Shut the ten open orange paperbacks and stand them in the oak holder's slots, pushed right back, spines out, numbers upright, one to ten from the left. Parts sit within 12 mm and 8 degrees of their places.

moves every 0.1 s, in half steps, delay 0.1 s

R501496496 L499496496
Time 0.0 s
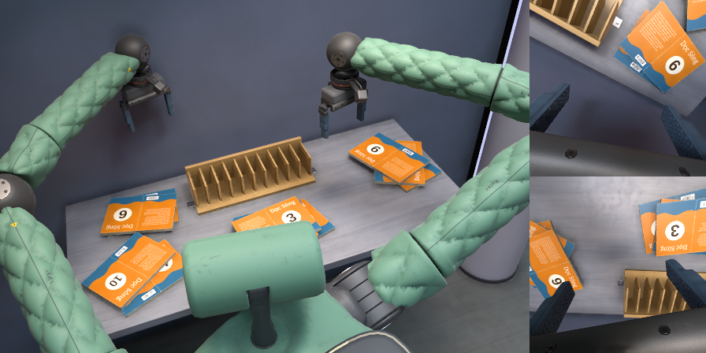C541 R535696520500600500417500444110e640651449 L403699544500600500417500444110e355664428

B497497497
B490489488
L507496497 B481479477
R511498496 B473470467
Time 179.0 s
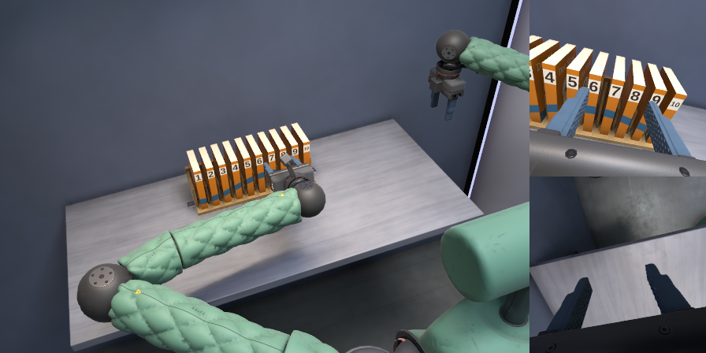C541 R616724570500600500532500405065e718694500 L491723521468521593595500533066e403705402

hold
hold
hold
hold
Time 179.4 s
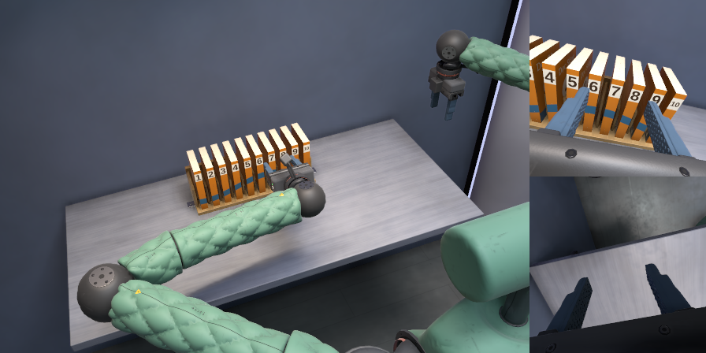C541 R616724570500600500532500405065e718694500 L491723521468521593595500533066e403705402

done
